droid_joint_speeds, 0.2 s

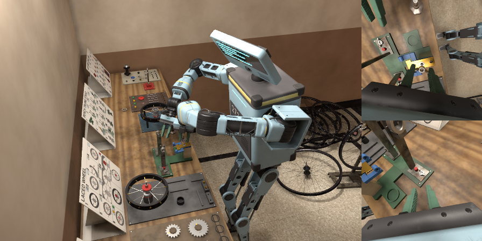R joints 81 69 -103 112 -103 24 -6, 443 -258 63, 43 52 -74, 77 -64 0, 24. L joints 108 -6 -110 88 -79 70 -31, 360 -101 137, 0 0 -100, -86 51 0, 33. Torso joints 516. Base. Camera 679 1129 1166, -19 -79 -58, -97 25 -1

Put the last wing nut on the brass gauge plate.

[0.00, 0.00, 0.00, 0.00, 0.00, 0.00, 0.00, 0.78, -0.05, -0.01, -0.04, -0.01, -0.04, -0.04, -0.01, 0.99, 0.000, 0.000, 0.000, 0.00]
